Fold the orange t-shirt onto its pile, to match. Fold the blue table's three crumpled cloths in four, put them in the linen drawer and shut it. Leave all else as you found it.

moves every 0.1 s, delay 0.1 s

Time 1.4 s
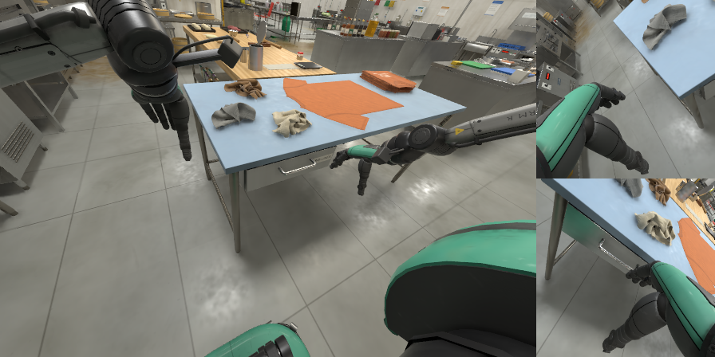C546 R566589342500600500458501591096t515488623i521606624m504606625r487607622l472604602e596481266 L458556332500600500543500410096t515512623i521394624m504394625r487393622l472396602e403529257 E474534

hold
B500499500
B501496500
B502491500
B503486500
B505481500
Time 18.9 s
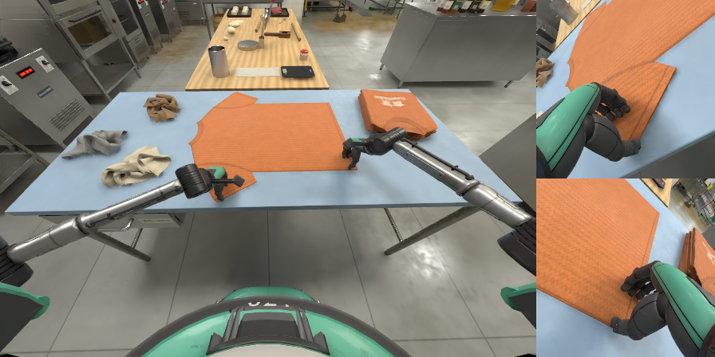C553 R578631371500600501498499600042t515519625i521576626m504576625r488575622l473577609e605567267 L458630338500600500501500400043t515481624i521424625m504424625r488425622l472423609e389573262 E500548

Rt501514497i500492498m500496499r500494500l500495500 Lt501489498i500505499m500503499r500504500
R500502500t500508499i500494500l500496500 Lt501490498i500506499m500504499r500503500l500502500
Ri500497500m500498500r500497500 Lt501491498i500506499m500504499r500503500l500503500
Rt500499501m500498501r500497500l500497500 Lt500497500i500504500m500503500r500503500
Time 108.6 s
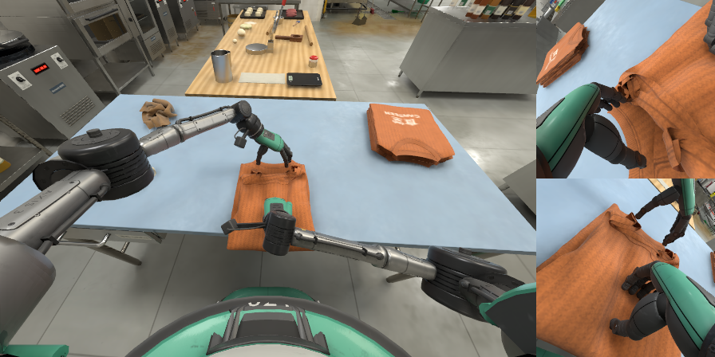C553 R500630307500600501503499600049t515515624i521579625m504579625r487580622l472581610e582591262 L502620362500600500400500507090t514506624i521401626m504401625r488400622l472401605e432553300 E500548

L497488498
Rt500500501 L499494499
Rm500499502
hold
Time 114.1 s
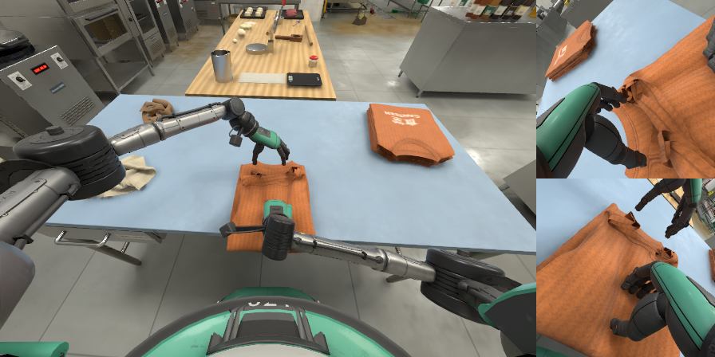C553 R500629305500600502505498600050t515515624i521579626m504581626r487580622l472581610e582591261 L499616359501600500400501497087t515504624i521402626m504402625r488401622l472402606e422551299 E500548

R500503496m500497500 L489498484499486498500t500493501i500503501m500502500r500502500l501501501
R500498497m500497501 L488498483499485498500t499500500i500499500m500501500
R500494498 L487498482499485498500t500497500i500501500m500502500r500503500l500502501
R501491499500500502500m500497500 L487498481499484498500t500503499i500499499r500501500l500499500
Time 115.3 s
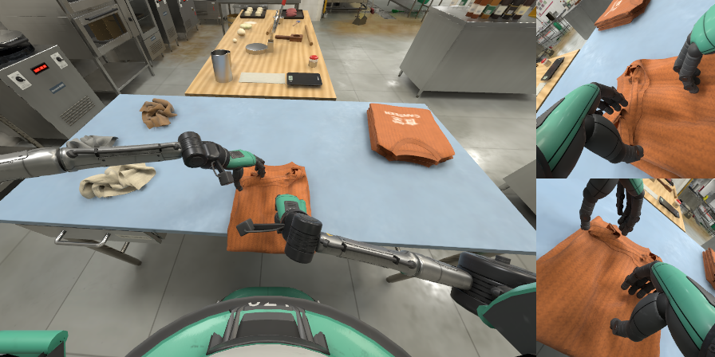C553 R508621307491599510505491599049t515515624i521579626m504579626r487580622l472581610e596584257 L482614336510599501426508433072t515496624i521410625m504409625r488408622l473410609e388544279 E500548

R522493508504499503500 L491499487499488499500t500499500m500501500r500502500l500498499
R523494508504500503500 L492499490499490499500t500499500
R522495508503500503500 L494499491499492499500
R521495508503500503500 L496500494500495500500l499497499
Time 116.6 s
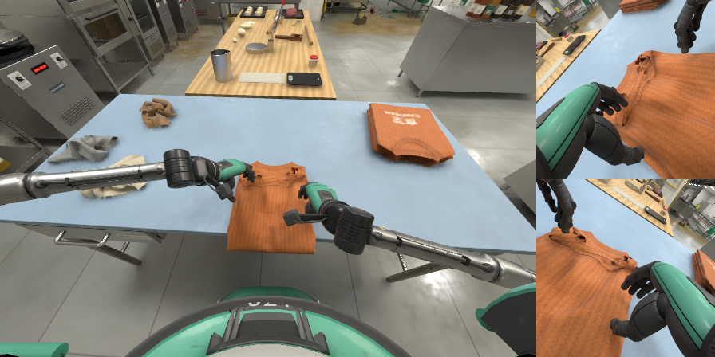C553 R524616313484597518505483598049t515515624i521579626m504579626r487580622l472581610e611572249 L477614329512599502441509420071t515496624i521410626m504410625r488410622l473411609e383546272 E500548

B464507492
B452509489
B444511487
B442512487
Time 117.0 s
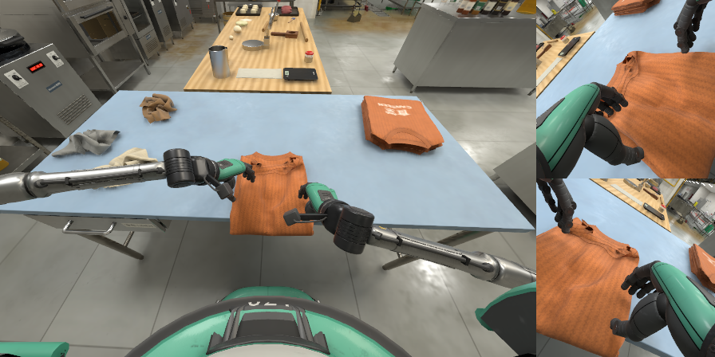C553 R524616313484597517505483598049t515515624i521579626m504579626r487580622l472581610e611572253 L477614329512599502441509420071t515496624i521410626m504410625r488410622l473411609e383546274 E500548

B445511487
B453509489
B464506491
B479504495
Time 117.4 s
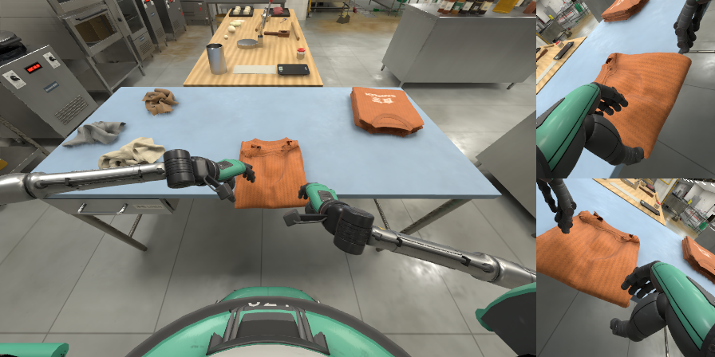C552 R524616313484597518505483598049t515515624i521579626m504579626r487580622l472581610e611572253 L477614329512599502441509420071t515496624i521410626m504410625r488410622l473411609e384546275 E500548

hold
hold
hold
hold
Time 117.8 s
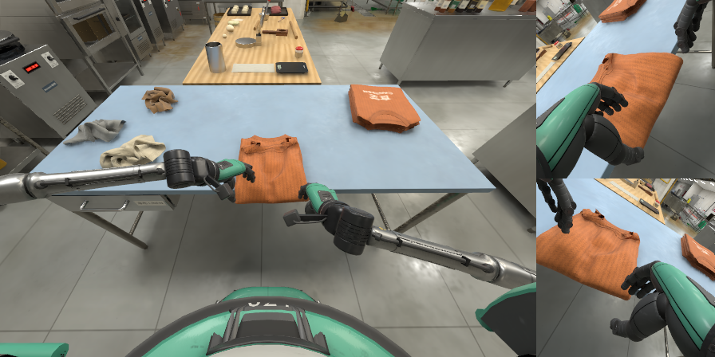C553 R524617312484597517505483598049t515515624i521579626m504579626r487580622l472581610e611572248 L477614329512599502441508420071t515496624i521410626m504410625r488410622l473411609e383546271 E500548

hold
hold
hold
hold
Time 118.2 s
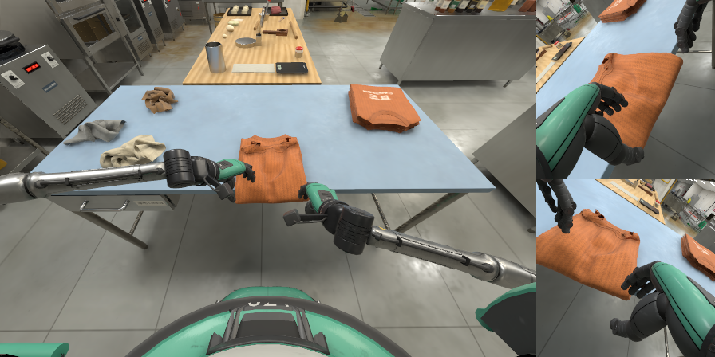C553 R524616313484597518505483598049t515515624i521579626m504579626r487580622l472581610e611572250 L477614329512599502441509420071t515496624i521410626m504410625r488410622l473411609e383546273 E500548

hold
hold
R501500499501500500500t500499501i500501500m500501500r500501500l500502500 L499500497501499499500
R501501499503499501500t500497501i500502500m500502500r500502500l500503500 L499500496503498498500t500501500r500499500l499497499
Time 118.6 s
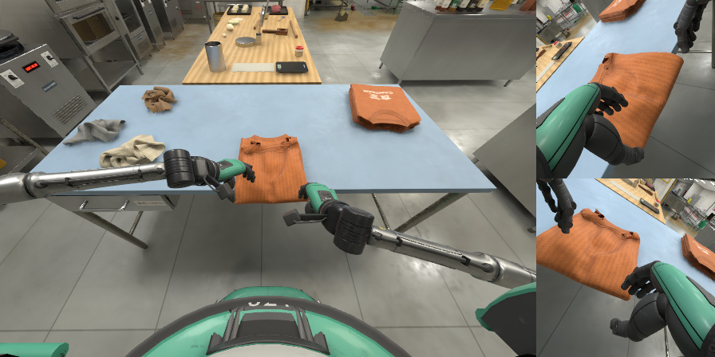C553 R524616313484597518505483598050t515515624i521580626m504579626r487580622l472582610e611572249 L477614329513599502442509419071t515496624i521410626m504410625r488410622l473411609e383546272 E500548

R502501499504499501500t500498500 L498501496504498497500
R502502499505499501500t500498500i500502500m500502500r500502500l500502500 L498502495504497496500t500502500i500499500m500499500r500498500l499496499
R502502499506499502500t500498500m500502500r500502500 L497503494505497495500
R503503499506498502500t500498500i500502500m500503500r500502500l500502500 L497503493505497495500t500502500i500498500m500498500l500497499
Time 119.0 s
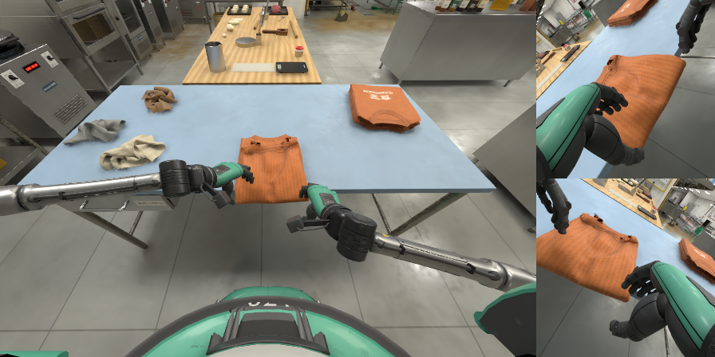C553 R524617313481595525504476597055t515512625i521582626m504582626r487582622l472585610e613570246 L476615327518598509446518418073t515497624i521410626m504410625r488408622l472408608e380548267 E500548

R503503499507498502500t500497500i500503500m500503500r500503500l500502500 L497503492506496494500r500499500
R503503499507498502500 L497503492507495494500t500502500i500498500m500498500r500498500l500498499
R504503500508498502500t500496500i500503500m500503500r500503500l500503500 L497504492507495493500
R504504500509498503500 L497504492507495493500t500502500i500498500m500498500r500498500l500498499
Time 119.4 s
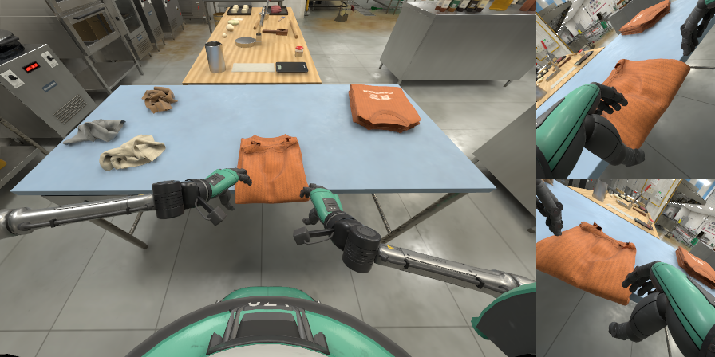C553 R526618313478591534502466594061t515509625i521585626m504585626r487586622l472588609e615568242 L475616324526595520453530417077t515499624i521407626m504408625r488407622l472407608e378552260 E500548

R504504499509497503500t500496500i500504500m500504500r500504500l500504499 L497505491508495493500
R504504499509497503500 L497505492509494493500t500502500i500498500m500498500r500498500l500496498
R504505499510498503500t500496500i500505500m500505500r500505500l500503499 L497505492509494492500t500502500m500498500
R503505500510498503500 L497505493509494492500t500503500i500498500m500497500r500498500l499496498
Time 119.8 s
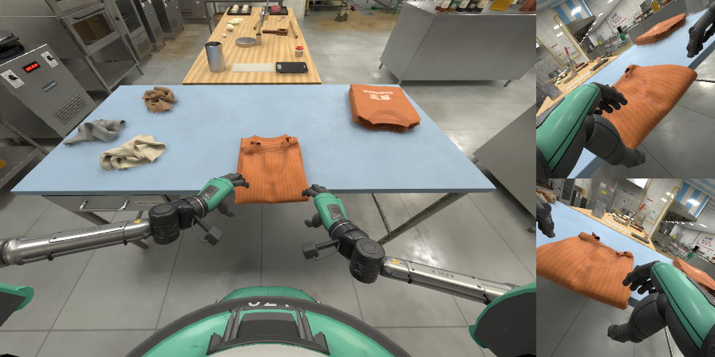C553 R527620313473586544500455589069t515505625i522589626m504589626r487589622l472592608e616567239 L475618322532589532462543418081t515501624i521405626m504406625r488405622l473407608e377556254 E500548

R503505500510497503500t500495500i499505500m500505500r500505500l500504498 L497506494509494492500r500498500
R503505500511497503500 L498507494510494491500t500502500i500497500m500498500r500497500l499495498
R503506500511497503500t500495500i500504500m500505500r501504500l500505498 L498507495510494491500
R503506500511497503500t500496500i500503500r501503500 L499506495510493491500t500502500i500498500m500497500r500497500l499495498
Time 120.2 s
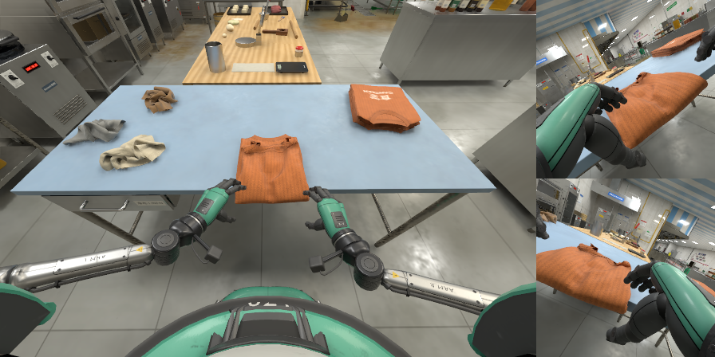C553 R528622313468577555499441581079t515500625i521594626m504594626r487595622l473593608e616567236 L473620319540579546476558422086t515504624i521402626m504403625r488402622l473404607e377561248 E500548

R503506501511497503500t500495500i500504500m500505500r500505500l500506497 L499506497510493491500m500498500e507515497
R502507501511497503500 L499507498510494491500e508516499
R501507501512498503500l500502499 L500507499511496494500e509516500
R501506501513498502500 L500508498512498497500
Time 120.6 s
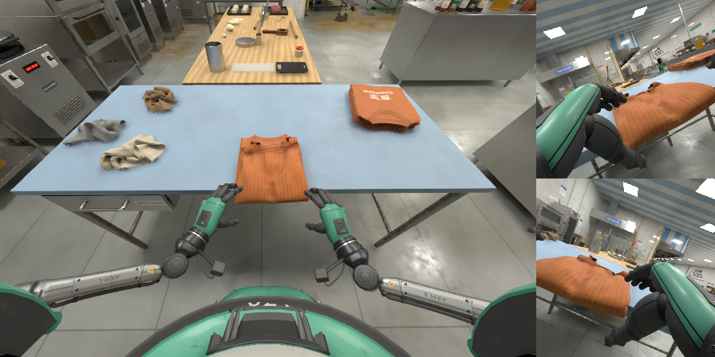C553 R529624314462564567499427569090t514494625i521599626m504599626r487600622l473597606e615571234 L473623318544564562492572431090t515506624i521401626m504401625r487400622l472401605e380569246 E500548

R501505502513499501500 L500507499513499498500
R500507502512499501500 L500508499513499499500
R500507503512499501500 L501508501512499499500
R501507504512499501500 L500508501512500499500
